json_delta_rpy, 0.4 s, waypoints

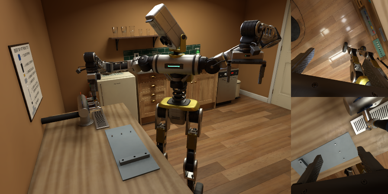R 364 -425 308, 0 0 -100, -86 -51 0, 80. L 331 374 423, 0 0 -100, 0 -100 0, 110. Base. Camera 1198 307 641, -85 -40 -34, -41 91 -5

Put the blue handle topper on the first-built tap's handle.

{"done": true}
